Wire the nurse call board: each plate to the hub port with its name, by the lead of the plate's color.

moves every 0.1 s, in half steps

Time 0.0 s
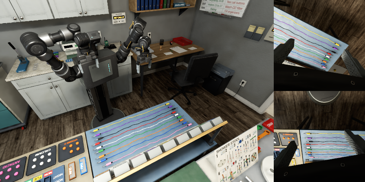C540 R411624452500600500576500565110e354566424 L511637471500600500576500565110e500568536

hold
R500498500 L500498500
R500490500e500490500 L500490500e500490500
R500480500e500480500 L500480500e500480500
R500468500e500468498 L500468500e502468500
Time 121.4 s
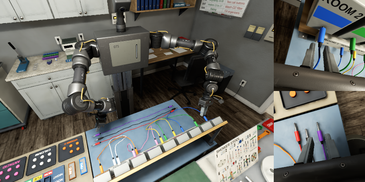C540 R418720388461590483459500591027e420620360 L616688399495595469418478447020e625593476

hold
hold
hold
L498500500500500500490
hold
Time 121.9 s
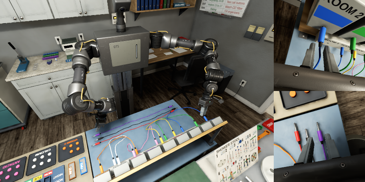C540 R418720388461590483459500591027e420620360 L616688400495595469418478447020e625593476

hold
hold
hold
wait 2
L502500498
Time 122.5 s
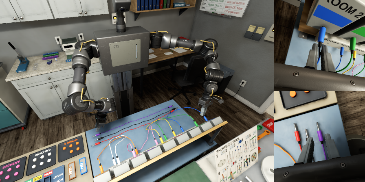C540 R418720388461590483459500591027e420620360 L616688400495595469418478447009e625593476

L504504494
L508508484
L512512478
L513512472
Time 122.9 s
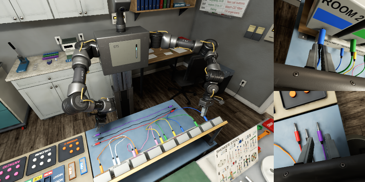C540 R418720389461590483459500591027e421620360 L617689399495595469418478447009e624594474

L517516468
L515516468
L517516468
L517518466
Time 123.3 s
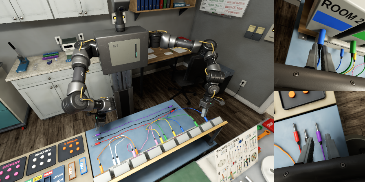C540 R417720390461591482459500591027e421620360 L617689398494595470418478447009e624595471

R506502492 L515516470
R506502492 L510508482
L502502494
L496496504
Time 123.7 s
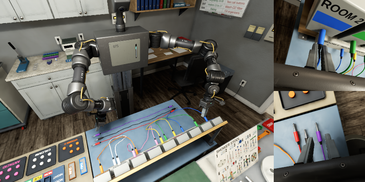C540 R418720389461590483459500591027e420620360 L617689398494595470418479447009e624594472

L494494512
L492492510
R498498500 L494494510
R500500500 L498496506
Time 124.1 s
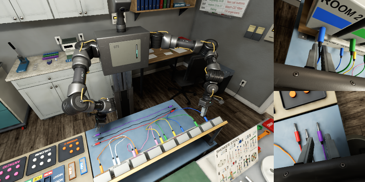C540 R418720389461590483459500591027e420620360 L616688399495595469418478447009e625594475

hold
hold
hold
L500500498
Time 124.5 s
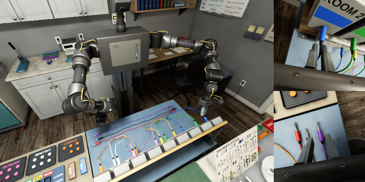C540 R418720388461590483459500591027e420620360 L617689400495595469418478447009e625594476

R498500502 L498500496
hold
hold
hold
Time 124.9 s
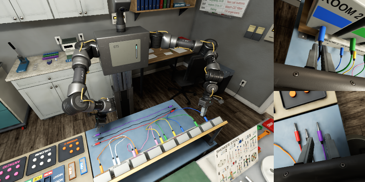C540 R418720389461590483459500591027e421620360 L616688399495595469418478447009e625594476

L500500500500500500518
hold
hold
hold
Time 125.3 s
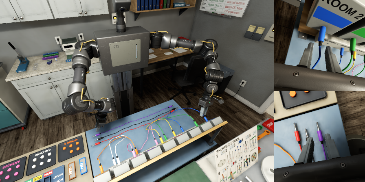C540 R418720389461590483459500591027e421620360 L616689399495595469418478447027e625594476

L502498500
L504494498
L508492492
L512500482
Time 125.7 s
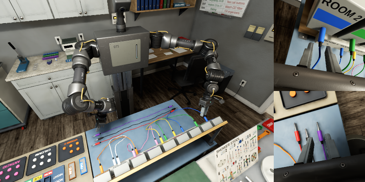C540 R418720389461590483459500591027e421620360 L617688399495595469418478447027e625594475

L513510472
L515516468
L513516468
L512512478
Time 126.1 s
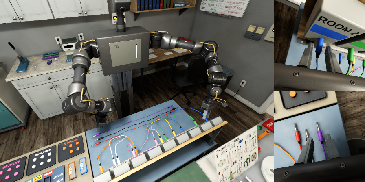C540 R418720388461590483459500591027e421620360 L620690393495595469418478447027e623595469

L506508486
hold
hold
hold
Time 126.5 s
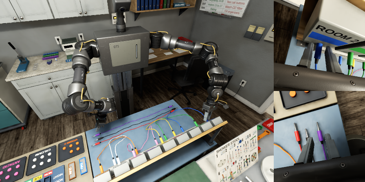C540 R418720389461590483459500591027e421620360 L621691391495595469418478447027e622596467

hold
hold
Le500494498
L500498502
hold
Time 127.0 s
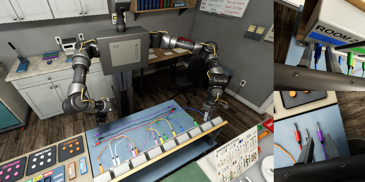C540 R418720388461590483459500591027e421620360 L621691391495595469418478447027e622595467

hold
hold
L500500500500500500473
hold
hold
